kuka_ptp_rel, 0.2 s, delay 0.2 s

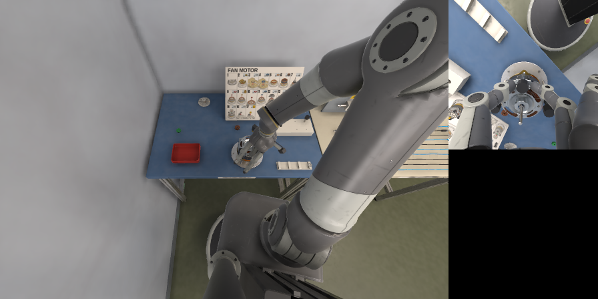R joints 12 22 29 138 -39 27 -105, 415 89 135, 5 -2 -100, -80 59 -5, 29, tips 0 -28 176, 30 123 158, 0 25 178, -30 125 157. Torso joints 872. Base. Camera 3 173 872, 46 10 -88, 21 -98 0

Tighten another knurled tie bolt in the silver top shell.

PTP_REL {A1 5.84, A2 0.34, A3 4.41, A4 0.92, A5 -1.63, A6 -1.77, A7 -14.61}
GRIP(29.5)
